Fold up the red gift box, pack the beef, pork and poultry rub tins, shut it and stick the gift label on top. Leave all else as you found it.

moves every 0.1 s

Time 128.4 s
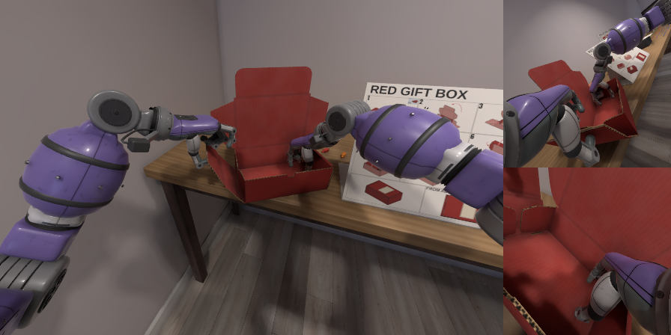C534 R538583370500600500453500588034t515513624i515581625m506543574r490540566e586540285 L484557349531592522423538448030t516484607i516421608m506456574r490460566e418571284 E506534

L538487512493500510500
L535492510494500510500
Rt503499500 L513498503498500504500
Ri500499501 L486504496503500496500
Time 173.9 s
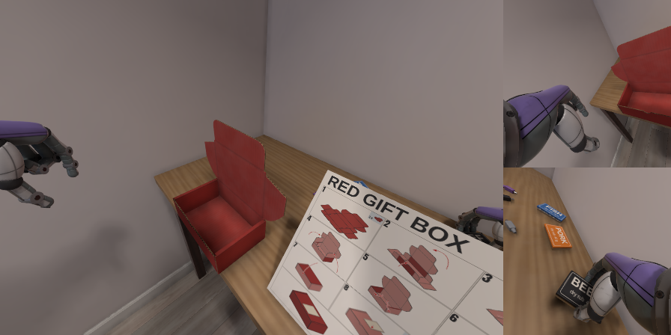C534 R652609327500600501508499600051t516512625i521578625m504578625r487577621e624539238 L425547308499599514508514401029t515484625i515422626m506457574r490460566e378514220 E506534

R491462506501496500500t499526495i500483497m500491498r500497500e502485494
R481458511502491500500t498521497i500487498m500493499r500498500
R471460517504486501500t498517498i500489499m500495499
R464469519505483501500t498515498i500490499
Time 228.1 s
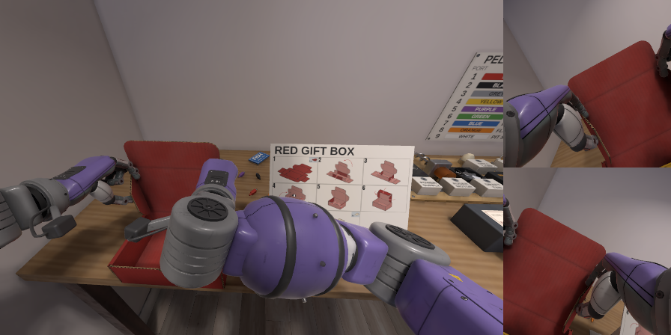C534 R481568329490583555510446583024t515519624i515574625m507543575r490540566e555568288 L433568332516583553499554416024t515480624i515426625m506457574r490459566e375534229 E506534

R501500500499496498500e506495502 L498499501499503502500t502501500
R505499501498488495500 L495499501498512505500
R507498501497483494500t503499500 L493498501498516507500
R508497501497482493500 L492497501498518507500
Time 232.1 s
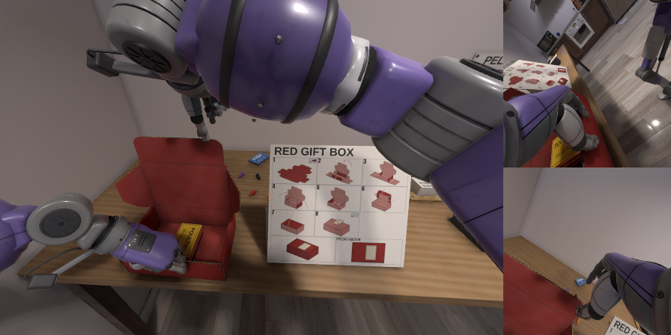C534 R477537344502597524508476597030t515516625i515578625m507544574r490540566e548516294 L456604304502598521400500507023t516480624i516426625m506457574r490459566e378540250 E506534

R471500517496499500500e469482493 L501501519
R476498514497499501500e473483493 L501498514t499501500
R487499508 L500492503i499500501
R497502504 L499481494
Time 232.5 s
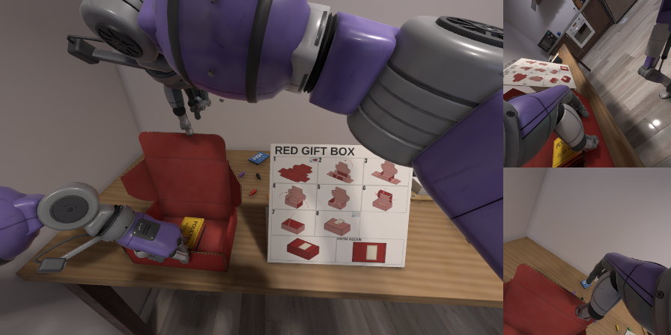C534 R470536348501598520507480598030t515516625i515578625m507544574r490540566e538509291 L456602308502598521400500507024t515481624i515426626m506457574r490459566e380541253 E506534

R501506504500500500500 L499467492
R501509506e499499500 L493463500498498500500
R500511506499500500500e500497499 L480470513495496502500
R500511506498500500500 L469480523493493503500i500500499
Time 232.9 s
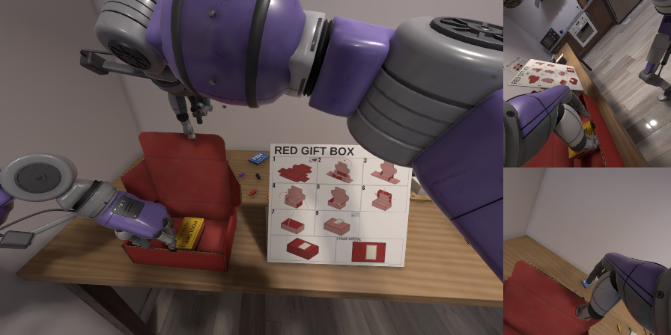C534 R470540351502598519507481598030t515516625i515578625m507544574r490540566e538509291 L450588310499599517400498503024t515481624i515426626m506457574r490459566e378537250 E506534

R500512505497500501500 L463487528492491503500
R500513504497500501500 L460490531491491503500
R501513504497500500500 L461492530491491503500
R501510503497500500500 L466499526492492504500e506499516
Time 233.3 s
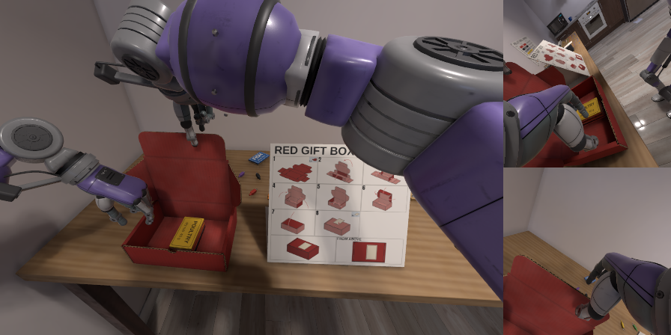C534 R470545352501599514507486599030t515516625i515578625m507544574r490540566e537512292 L434584322494600504401494490024t515481624i515426625m506457574r490459566e380537255 E506534

R500505501 L474514519494494503500
L485525512497497502500
L494530504
L498529501
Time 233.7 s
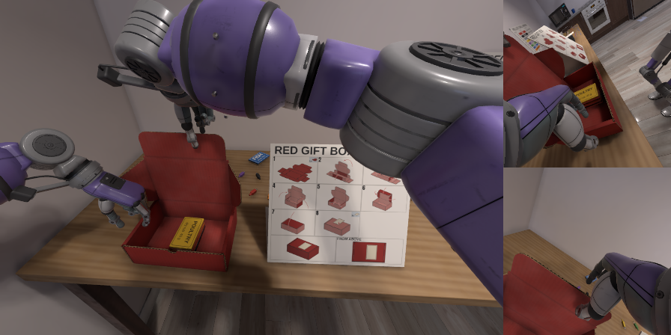C534 R470546352501599513507487599030t515516625i515578625m507544574r490540566e537513292 L428594326492600499401492487024t515481624i515426625m506457574r490459566e382539258 E506534

R500500500 L499527500
L500522500
L501511500
hold
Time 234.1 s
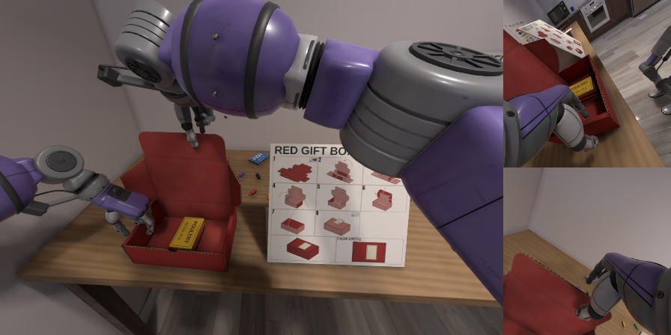C534 R470546352501599513507487599030t515516625i515578625m507544574r490540566e537513292 L428601326491600499401491487024t515481624i515426625m506457574r490459566e382541259 E506534

L500500500
hold
R500504500 L500500499t500495500i500504500
R501513500500501500500 L501501499500501500500t500489500i500510500
R503521500 L501501499t500488500i500511500
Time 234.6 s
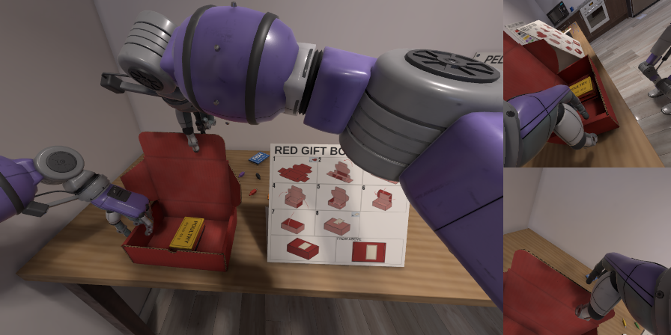C534 R470550352501599513508487599030t515516625i515578625m507544574r490540566e537514292 L428602326491600499401491488015t515474624i515432625m506457574r490459566e382541259 E506534

R502524501500501500500e503509503 L501501500500501500500t500489500i500511500
R502523503 L500501500t500498499i500504499
R501523503 L500502500t501486495i502514495m500500498r500500498
R501520503 Lt500498500i500503500m500499500r500501500
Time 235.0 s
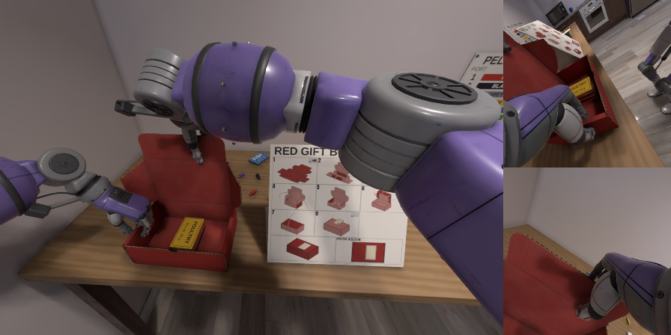C534 R471558354501599514509486599030t515516625i515578625m507544574r490542559e539519294 L428603326491600499401491488000t515464623i516442623m506457573r490459565e382542259 E506534

R500516502r500498505 Lt500500501i500499501
R500512501503500500500r500496507 L500502501t501492498i501507498m500500499r500500499
R500509499510500500500r500498511 Lt503476489i504522489m500500497r500500497
R500508497516500499500r500498513 L500503501t505465481i507532481
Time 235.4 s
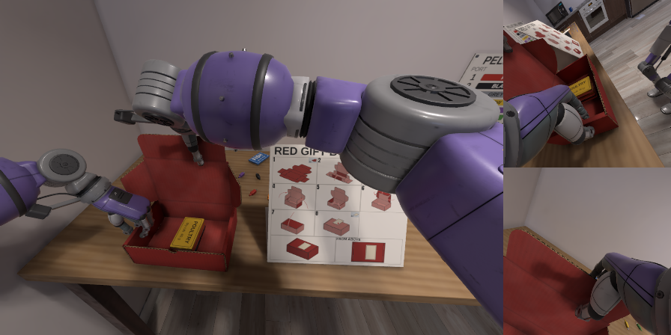C534 R471558354503597522508477597031t515515625i515578625m507544574r490542557e539519294 L428603326491600500401491488000t515462623i518444624m506456572r490460564e382542259 E506534

R500507497519500499500r500499514e509508503 L500503501t505468482m500500497r500500497
R500507497519500500500r500499515e507515503 Lt505467482i505532481m500500497r500500497e500504500
R500508497519500501500r500498515e506520504 Li506531482m500500497
R500509498519499501500r500497514e506523504 L500503502m500500497r500500497
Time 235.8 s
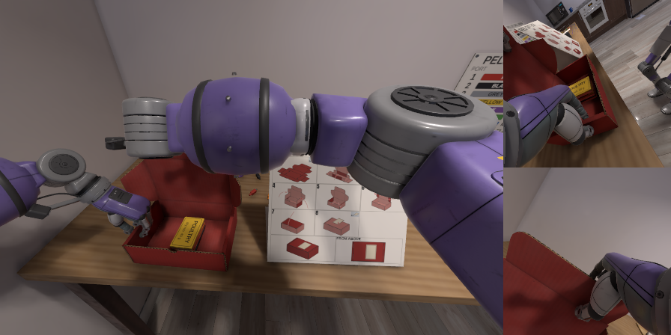C534 R471556352505588547507453588031t515515625i515578625m507544574r490543561e541522295 L428603326492600500401492488000t514462622i517445623m506456568r490460561e382542259 E506534

R500510498520498501500r500497514e505526504 Li506530483m500500497
R501510498520498502500r500498514e507526503 Lt506468484i506529484m500500497r500499497e500497501
R501506498520498503500e507525502 Lt506469485i505528485m500500497
R502503497520498502500r500500508e507523501 Lt506470485i505527485m500500497r500499498
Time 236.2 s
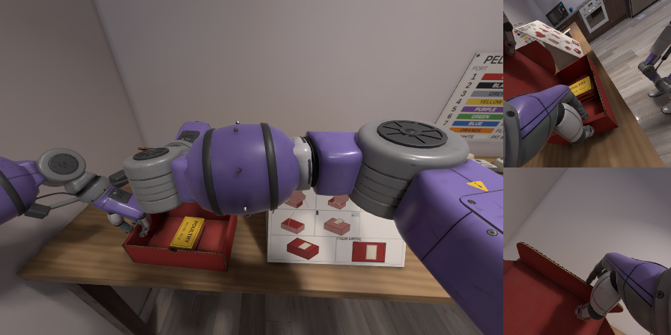C534 R470556351502572569506431572030t515516625i515578625m507544574r490541572e543530296 L428603326492600500401492488000t514463623i517445624m506456565r490459557e382541259 E506534

R502503496519497502500r500500505e507525500 Lt506471486i505526486m500499498r500499499
R502502496518495502500e509523500 Lt506472487i505525487r500499499
R502503497518494503500r500499502e511524499 Lt506473487r500498499
R503503497518493503500r500499501 Li505524488
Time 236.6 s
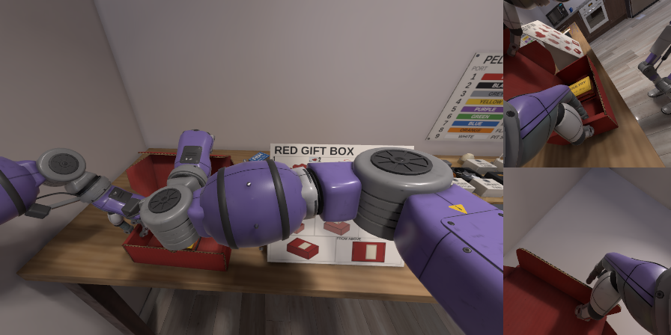C534 R470556349495553585503415553030t515516625i515578625m507544574r490541575e546540296 L428603326492600500401492488000t514463623i516445623m506455563r490457556e382542259 E506534

R503502497518492503500r500499499 Lt506473488i505523488
R502504497517492503500r500499498 Lt506474488
R502504497517491503500r500498498
R503503497517491502500r500498498
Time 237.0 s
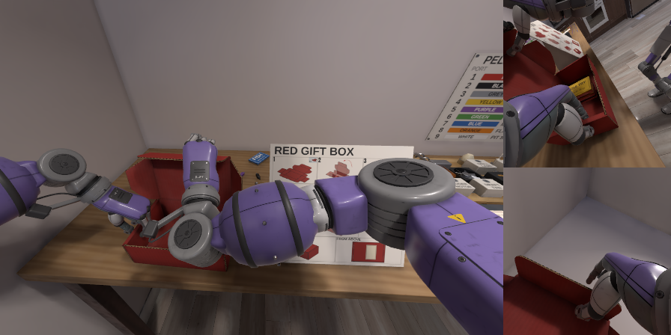C534 R470555347483530594501405531030t515516625i515578625m507544574r490540572e551544295 L428603326492600500401492488000t514463623i516445623m506455563r490457556e382541259 E506534

R503504497517490502500r500498498
R502504498516490502500r500499498 Lt506473487i505524488
R502504498516490501500r500499497e510511498
R503504498516490500500r500499497e511512497
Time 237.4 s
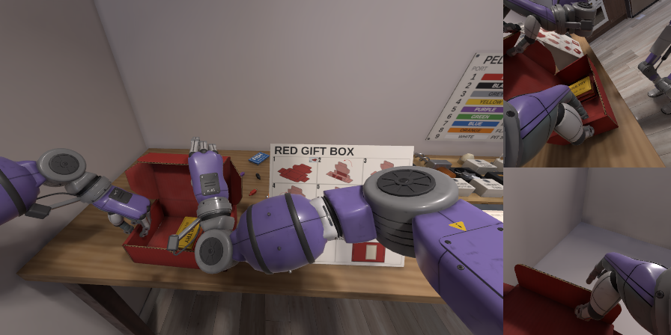C534 R470555346469509595500400509030t515516625i515578625m507544574r490540568e554547295 L428603326492600500401492488000t514463623i516445623m506455563r490457556e382541259 E506534

R503504498516490499500r500499496e510511497
R502503499516490499500r500500497e509511497
R502505499516490499500e508514496
R502504499513491499500r500500499e506512496
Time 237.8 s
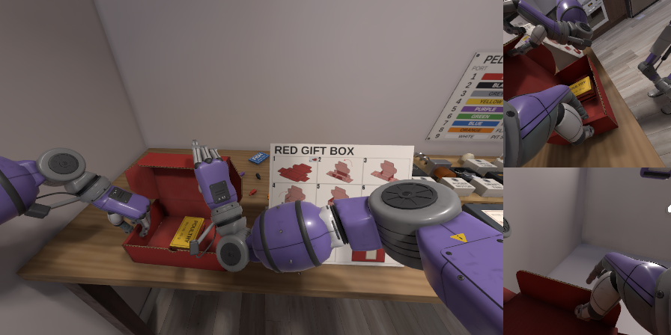C534 R470555344456489589498401487030t515516625i515578625m507544574r490540565e558552293 L428603326492600500401492488000t514463623i516445624m506455563r490457556e382541259 E506534

Re504506498
R502501502499500500500
R503498502492504501500r500499501e507504498
R504495502486506502500
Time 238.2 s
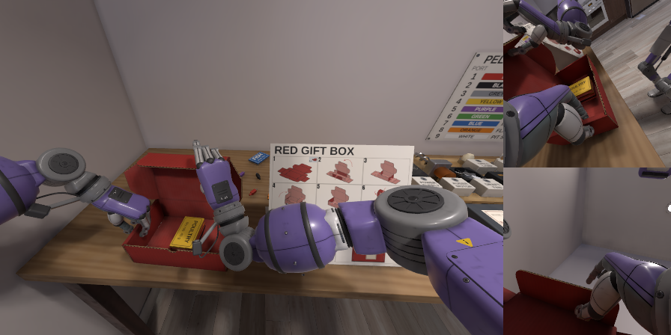C534 R471555344457494590498400492030t515516625i515578625m507544574r490540565e560554293 L428603326492600500401492488000t514463623i516445624m506455563r490457556e382541259 E506534

R505495502484507502500
R505496502484507501500r500500501
R504496502484507501500
R505496502484507501500r500500501
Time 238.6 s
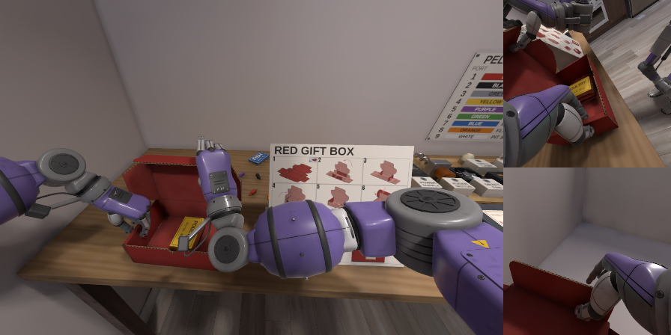C534 R473554345467515593500401516030t515516625i515578625m507544574r490540566e563554292 L428603326492600500401492488000t514463623i516445624m506455563r490457556e382541259 E506534

R506496501484507501500e501494501
R508496501484506501500r500499501e503491502
R511494500483505501500
R516493499483504500500
